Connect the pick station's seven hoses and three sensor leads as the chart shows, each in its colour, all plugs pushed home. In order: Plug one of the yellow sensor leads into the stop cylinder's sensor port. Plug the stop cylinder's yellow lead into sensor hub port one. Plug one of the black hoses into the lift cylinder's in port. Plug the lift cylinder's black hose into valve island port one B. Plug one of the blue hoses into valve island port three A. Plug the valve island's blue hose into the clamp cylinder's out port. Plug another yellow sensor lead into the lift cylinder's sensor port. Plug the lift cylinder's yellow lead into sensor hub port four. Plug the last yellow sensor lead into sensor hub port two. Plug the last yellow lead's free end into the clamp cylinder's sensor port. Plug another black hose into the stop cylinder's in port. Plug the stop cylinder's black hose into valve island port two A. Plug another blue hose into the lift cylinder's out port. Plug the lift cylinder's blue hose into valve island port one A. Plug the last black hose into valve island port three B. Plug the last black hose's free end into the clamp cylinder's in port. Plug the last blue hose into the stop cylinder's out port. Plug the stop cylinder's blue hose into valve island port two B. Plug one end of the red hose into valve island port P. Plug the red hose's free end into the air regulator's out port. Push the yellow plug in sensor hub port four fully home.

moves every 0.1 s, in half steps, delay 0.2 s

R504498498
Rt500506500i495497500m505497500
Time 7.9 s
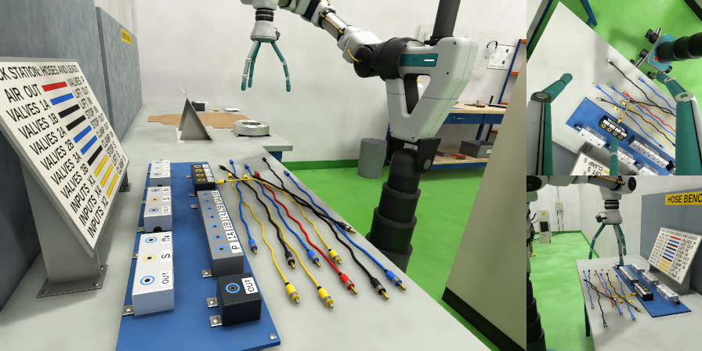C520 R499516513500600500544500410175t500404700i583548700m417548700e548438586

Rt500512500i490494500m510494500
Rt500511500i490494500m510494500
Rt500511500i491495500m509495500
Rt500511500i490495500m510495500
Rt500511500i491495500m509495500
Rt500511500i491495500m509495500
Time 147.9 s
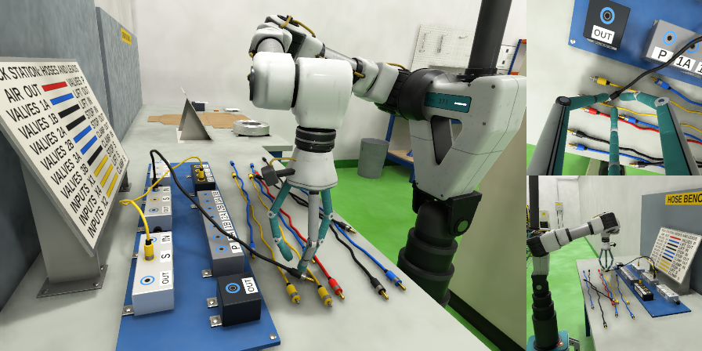C520 R521579357500600500496500600024t500481699i516509699m484509699e511485443

R502498500
hold
hold
hold
R504502498502506506500t500498500i501501500m498501500
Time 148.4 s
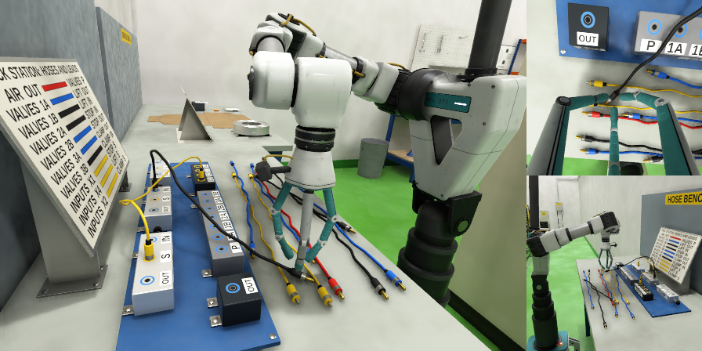C520 R521579357500600500513500599024t500481699i516509699m484509699e511484443

R508506498503512514500
R510510497505518520500t500499500
R512510497505520524500
R512514495505520524500
R510518497505520524500
R508522496505514516500
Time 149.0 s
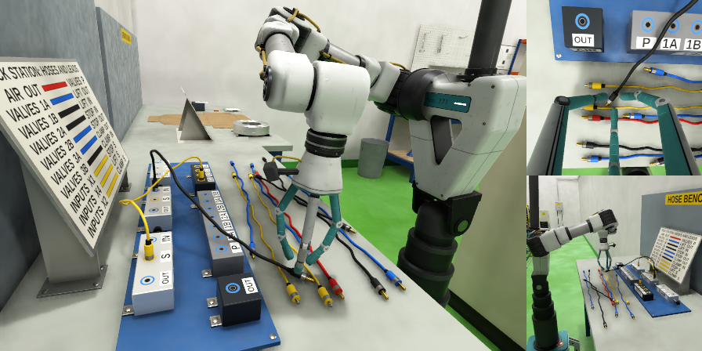C520 R522580357491600502521500598027t500480699i517510699m483510700e513481439

R506524498503508510500
R502520498
R502516500
R502510498
hold
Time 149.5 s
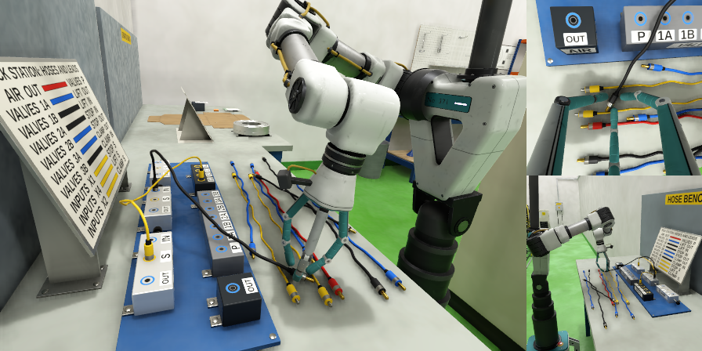C520 R522585357481598506530500596027t500480699i517510699m483510700e517479432

hold
hold
Rt500503500i499499500m502499500
Rt500505500i497498500m504498500
Rt500505500
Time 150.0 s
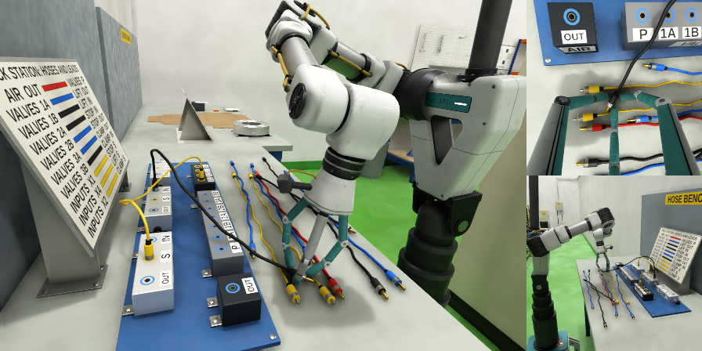C520 R522586357481598506529500596027t500480699i517510699m483510699e516479432

Rt500505500i497498500m503498500
Rt500500499i497498500m499500500
Rt500502499i499499500m501498500
Rt500509497i492495497m509494497
Rt500515495i485491493m517489493
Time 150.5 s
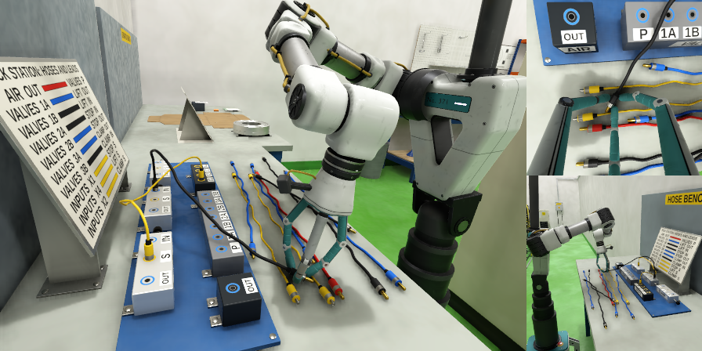C520 R522586357481598506529500596020t500484700i514509699m486509699e516480432

Rt500518494i481488492m520487491
R502494500
R502490500e504490500
R502484500e504488502
R502478498500500502500
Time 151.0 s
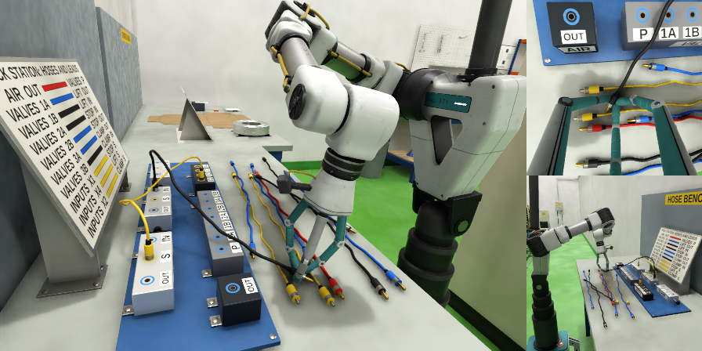C520 R522586357481598506529500596007t500486699i505507696m496507696e516479432

R506466498503500512500
R508454496507500522500
R512446495510500531500
R512448495510500533500
R508462496507500524500
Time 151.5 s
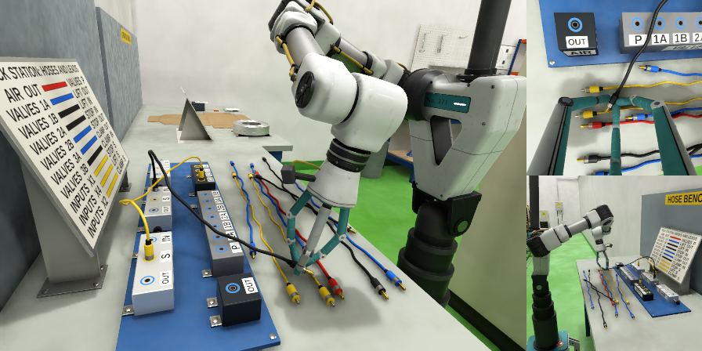C520 R522581357476597507529500596008t500486699i505507696m496507696e519474430

hold
R502492500502500506500
R502496500
hold
hold
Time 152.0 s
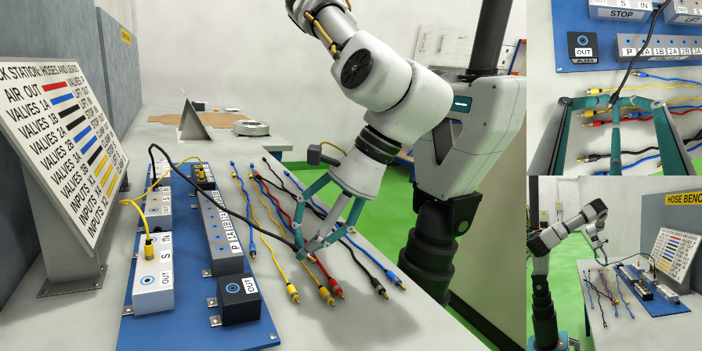C520 R522574357462592512529500596007t500486699i505507696m496507696e526467424

hold
hold
hold
hold
hold
